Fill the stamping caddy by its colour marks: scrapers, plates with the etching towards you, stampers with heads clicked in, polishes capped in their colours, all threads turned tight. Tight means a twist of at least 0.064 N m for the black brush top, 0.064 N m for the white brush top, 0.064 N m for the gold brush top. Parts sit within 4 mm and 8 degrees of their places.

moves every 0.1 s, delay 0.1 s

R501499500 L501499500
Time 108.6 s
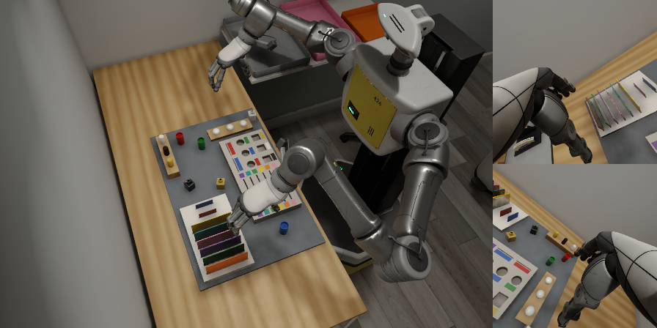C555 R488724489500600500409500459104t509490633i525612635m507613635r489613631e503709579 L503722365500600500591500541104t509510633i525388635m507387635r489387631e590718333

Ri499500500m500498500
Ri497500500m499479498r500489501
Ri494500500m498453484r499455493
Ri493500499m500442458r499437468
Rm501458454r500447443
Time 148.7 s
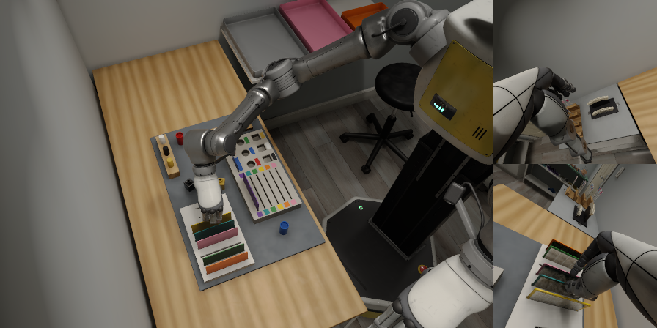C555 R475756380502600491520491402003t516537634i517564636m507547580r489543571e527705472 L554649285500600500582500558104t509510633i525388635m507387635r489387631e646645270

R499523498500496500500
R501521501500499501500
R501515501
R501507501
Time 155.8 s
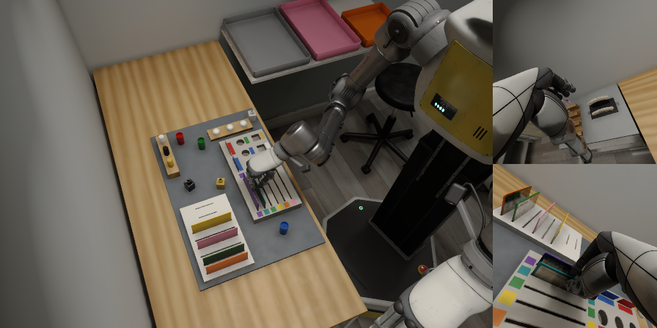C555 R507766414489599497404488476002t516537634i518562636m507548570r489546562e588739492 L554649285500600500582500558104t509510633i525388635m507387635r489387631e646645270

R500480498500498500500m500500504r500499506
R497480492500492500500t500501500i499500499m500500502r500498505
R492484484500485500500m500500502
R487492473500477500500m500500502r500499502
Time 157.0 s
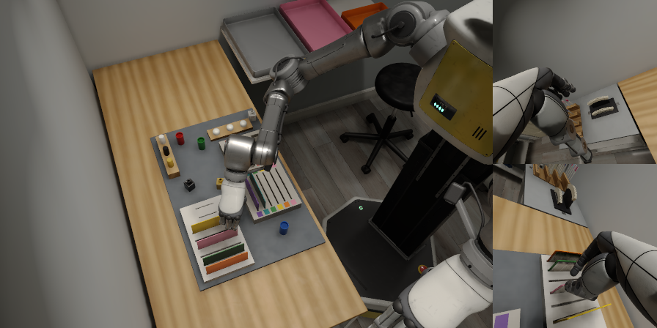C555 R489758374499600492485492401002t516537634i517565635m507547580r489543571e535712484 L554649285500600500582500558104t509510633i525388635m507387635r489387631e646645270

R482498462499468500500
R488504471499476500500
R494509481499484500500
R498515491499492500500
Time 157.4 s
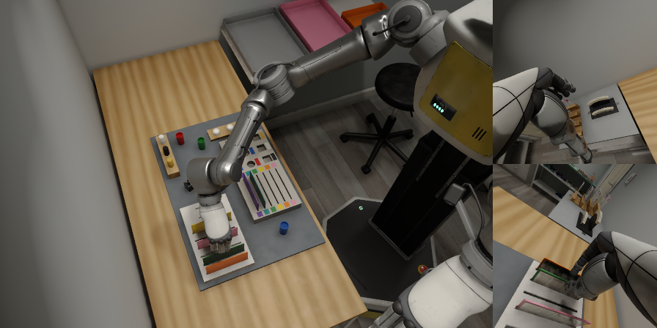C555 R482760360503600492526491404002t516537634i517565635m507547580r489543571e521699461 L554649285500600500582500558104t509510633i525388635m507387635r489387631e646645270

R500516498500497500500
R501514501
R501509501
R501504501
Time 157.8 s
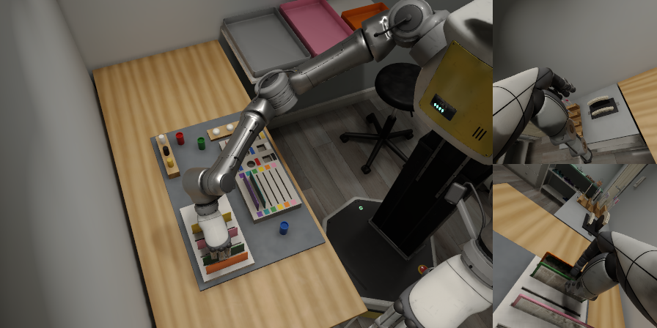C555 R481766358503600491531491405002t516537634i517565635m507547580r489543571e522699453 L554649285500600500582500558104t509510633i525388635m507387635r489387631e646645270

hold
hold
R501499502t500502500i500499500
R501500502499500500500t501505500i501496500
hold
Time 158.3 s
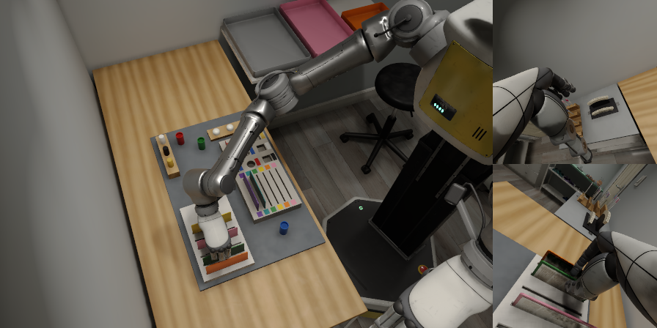C555 R481767358503600492531491405002t516537634i517565635m507547580r489543571e522700453 L554649285500600500582500558104t509510633i525388635m507387635r489387631e646645270

Rt501505500i501496500
Rt501504500i500496500
R501498501t501504500i500496500
R501491501t500500499i500498500
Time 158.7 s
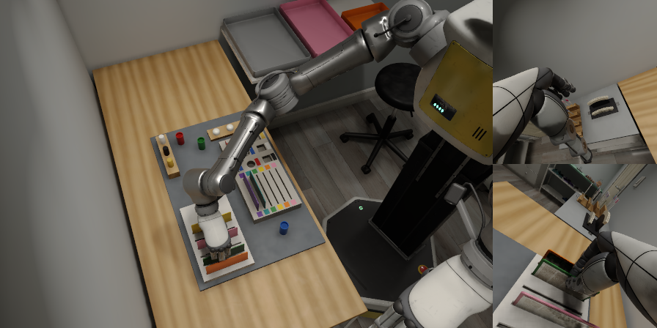C555 R481767359503600491531490405000t517543635i518560636m507547580r489543571e522700453 L554649285500600500582500558104t509510633i525388635m507387635r489387631e646645270

R501482501t500504498i500496498
R502468503500501500500t501509497i501492497m500500497r500500497
R504458508500503500500t501512496i502490496
R509459516500506500500t501511496m500500496r500500497
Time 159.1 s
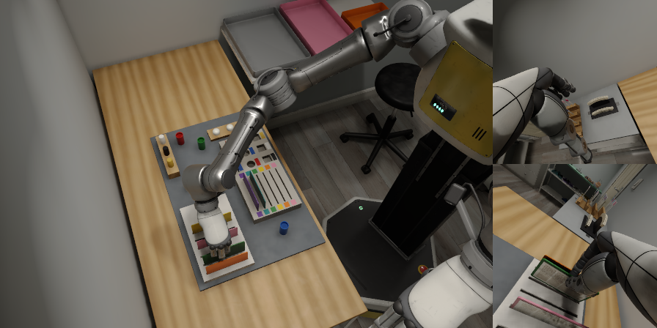C555 R481760359503600491531490405000t517544634i518559635m507547579r489543570e521698456 L554649285500600500582500558104t509510633i525388635m507387635r489387631e646645270

R514468525500510500500t501510496m500500497r500500497
R519482536500516500500t500510497m500500497r500500497
R523494545500523499500t500510497m500500497r500500497
R528500551500529499500t500510497m500500497r500501497e530520564
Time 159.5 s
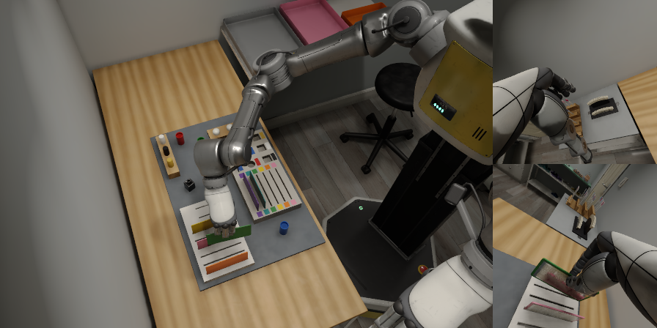C555 R487747369501600491516491402000t518545634i518558635m507547575r489543566e521696475 L554649285500600500582500558104t509510633i525388635m507387635r489387631e646645270

R530500553500534499500t500510496m500500497r500501497e542528560
R531501554500540500500t500510496m500500497r500501497e553536550
R531501553500545500500t500510496m500500497r500501498e561543538
R529500551500548500500t500510497m500501497r500501498e566547522
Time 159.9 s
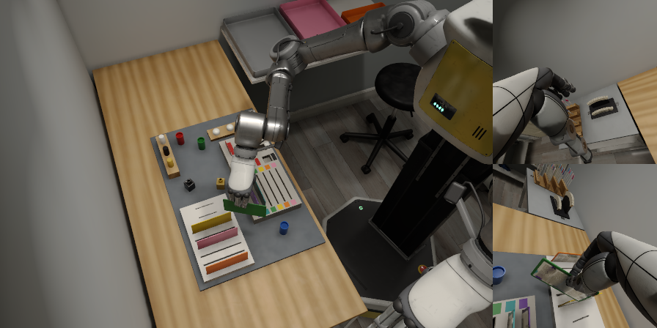C555 R499747390497600491468491406000t518545634i518559635m507547571r489544562e538707501 L554649286500600500582500558104t509510633i525388635m507387635r489387631e646645270

R526500548500548500500t500510497r500501499
R522501541501543500500t500510497m500501498r500502499
R518502532502536500500t500510496
R512503521502525500500t500510496
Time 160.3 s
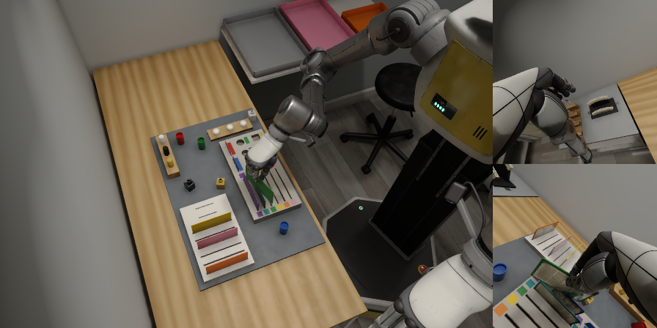C555 R510746410493599493416490446000t518545634i518559635m507548568r489546560e565725506 L555649285500600500582500558104t509510633i525388635m507387635r489387631e646645270

R507505512502515500500t500510496
R504513506t500510497
R502520502501502500500t500510497
R501519501t500510497
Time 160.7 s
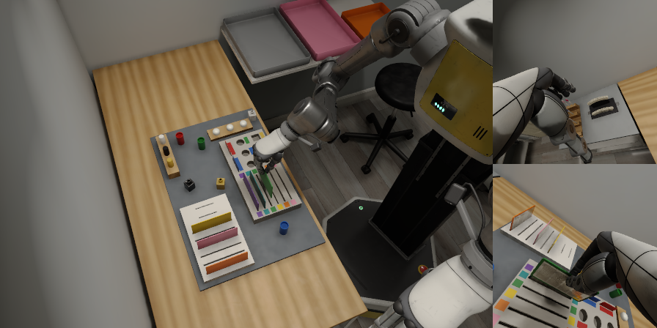C555 R513749416491600496405490469000t518545634i518558635m507548567r489547560e574731503 L554649285500600500582500558104t509510633i525388635m507387635r489387631e646645270

R501513501t500510496i501490496
R501507501t500510496
Rt500510496
Rt500510496
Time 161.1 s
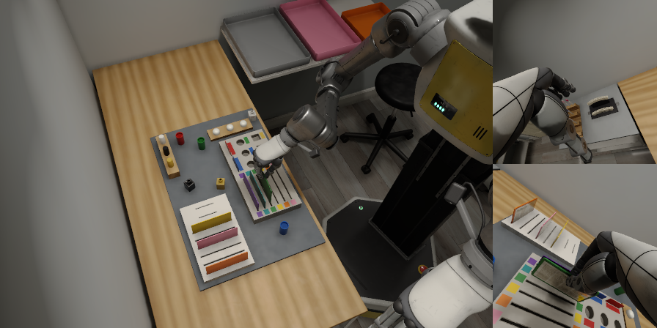C555 R513755416491600497405491469000t518545634i518558635m507548567r489547560e577732503 L554649285500600500582500558104t509510633i525388635m507387635r489387631e646645270

Rt500510497
Rt500510497
R502502500501498500500t500510497
R503505500502497501500t500510496
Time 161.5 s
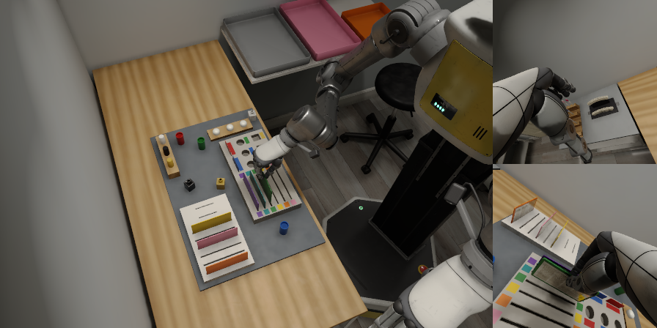C555 R513755416491600497405491469000t518544634i518558635m507548567r489547560e577732504 L554649285500600500582500558104t509510633i525388635m507387635r489387631e646645270

R502508501502498501500t500510496
R502509501t500510496e499499501
R502507500t500510497
R501506501t500510497
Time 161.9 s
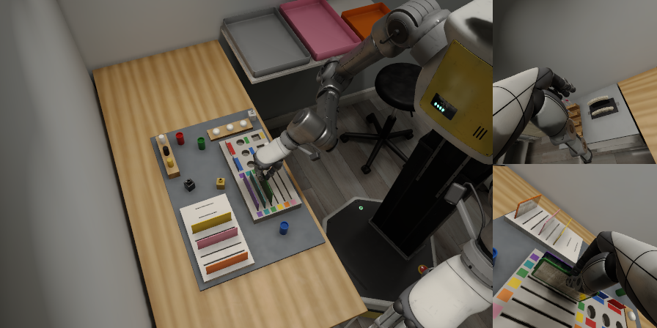C555 R514759416491600499406491467000t518544634i518558635m507548567r489547560e578731504 L554649285500600500582500558104t509510633i525388635m507387635r489387631e646645270

R500505501t500510497
R501504501t500510496
R501504500t500510496
R501504500t500510496
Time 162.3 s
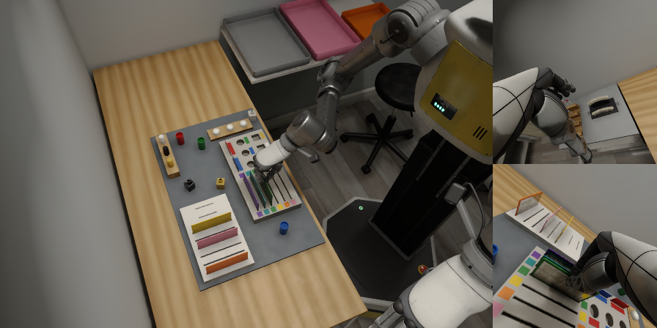C555 R514761416491600499406491467000t518544634i518558635m507548567r489547560e578731505 L554649285500600500582500558104t509510633i525388635m507387635r489387631e646645270

Rt500510496
R501500501t500510497
Rt500510497
Rt500510497
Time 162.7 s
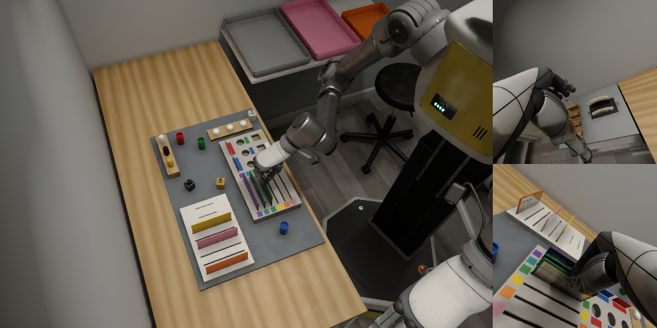C555 R514762416491600499406491467000t518544634i518558635m507548567r489547560e579732505 L554649285500600500582500558104t509510633i525388635m507387635r489387631e646645270

R500500501t499508497i501492497
R500505501t500502499i501497499
R501509501t500499500i500501500
R501510500
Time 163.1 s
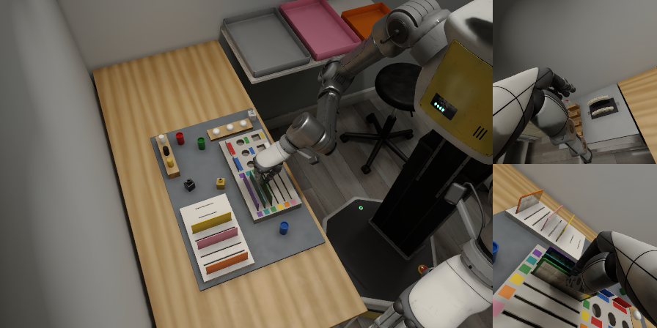C555 R513764417491600499406491467000t517544634i518559635m507548567r489547560e579732505 L554649285500600500582500558104t509510633i525388635m507387635r489387631e646645270

R501508500t500499500i500501500
Ri500501500
Rt499497500i499503500
R501496500
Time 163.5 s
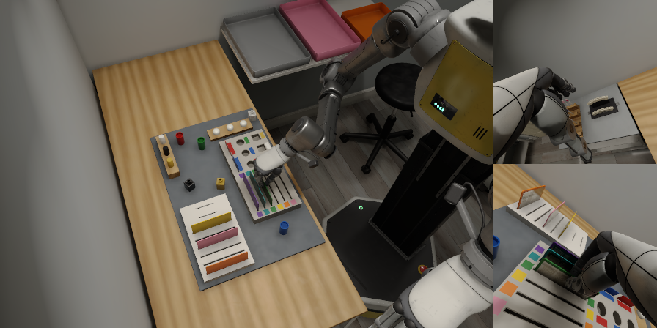C555 R514767416491600499406491467000t517542634i518560635m507548567r489547560e581732505 L554649285500600500582500558104t509510633i525388635m507387635r489387631e646645270

R501491500t499497500m500500502r500499502
R500482500500499500500t500497500m500499505r500497506
R498475499500497500500i500501500m500497506r500497507
R490480493500489500500i500501500m500499507r500498507
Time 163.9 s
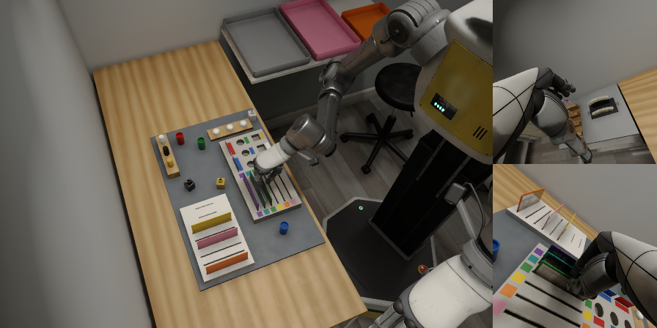C555 R514763416491600499406491466001t517539634i517563635m507548570r489546562e579732504 L554649285500600500582500558104t509510633i525388635m507387635r489387631e646645270

R481489486500480500500t500499500r500499505e461479509
R471495479500470500500m500500503
R465499474499462499500m500500502r500500502
R461499471499458499500m500500502
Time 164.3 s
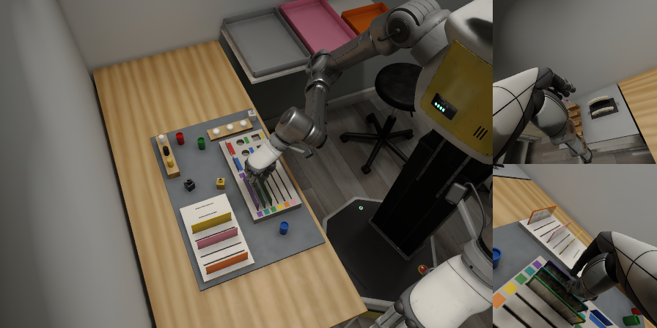C555 R506758410491600497419491442002t516537634i517564635m507547576r489543570e564724508 L555649285500600500582500558104t509510633i525388635m507387635r489387631e646645270

R461498471498458499500m500500502
R462497472498460499500m499500502
R462497474499461499500m499501502e438443466
R461497475499462499500e448455451
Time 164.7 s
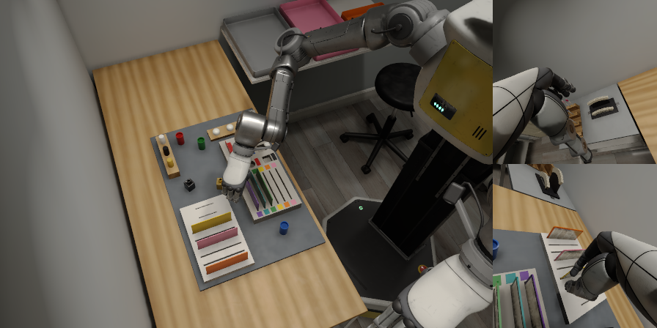C555 R490759398496600493467492406002t516537634i517564635m507546579r489543571e536701505 L554649285500600500582500558104t509510633i525388635m507387635r489387631e646645270

R462496474499463499500e461474437
R469496475498468499500
R479500480499476499500
R489508489500486500500
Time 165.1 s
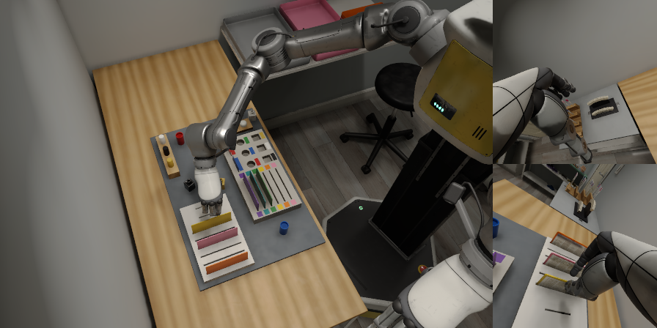C555 R474758388502600491518491402002t516537634i517564635m506547580r489543571e519689483 L554649285500600500582500558104t509510633i525388635m507387635r489387631e646645270

R497517496500494500500
R501520501
R502516502
R501509501
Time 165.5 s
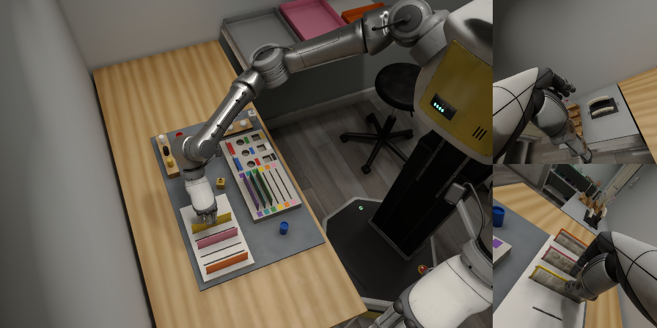C555 R471765385504600491531490405002t516537634i517564635m506547580r489543571e518692471 L554649285500600500582500558104t509510633i525388635m507387635r489387631e646644270

hold
hold
hold
hold
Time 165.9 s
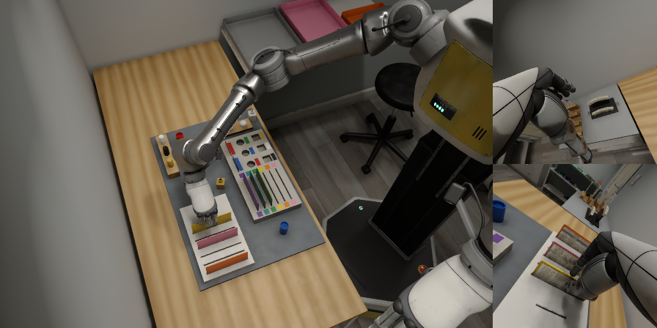C555 R471767385504600491531491405002t516537634i517564635m506547580r489543571e518693470 L554649285500600500582500558104t509510633i525388635m507387635r489387631e646645270

hold
R501499500
Rt500504500i500497500
Ri500496500
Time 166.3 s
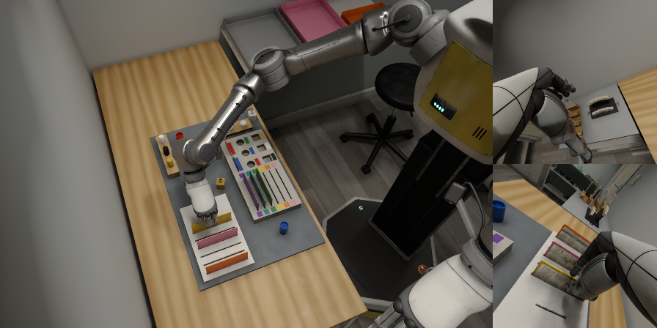C555 R471767385503600491531491405002t516537634i517564635m506547580r489543571e518693470 L554649285500600500582500558104t509510633i525388635m507387635r489387631e646645270

R502499500t500504500i500496500
Rt501504500i501496500
Rt501504500i501496500
R501495501t501504500i501495500
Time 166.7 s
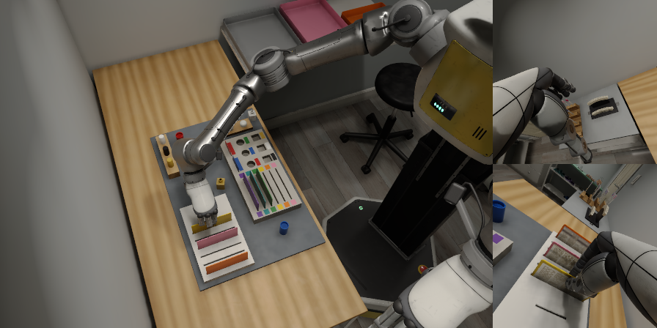C555 R471767384503600491531491405000t517542634i518559636m506547580r489543571e518693470 L554649285500600500582500558104t509510633i525388635m507387635r489387631e646645270

R501489501t500502499i500497499
R501479500t501506498i501493497m500500498r500500499
R503470501t501510496i502490495m501500496r500500497
R508463505500503501500t501511496e493482520
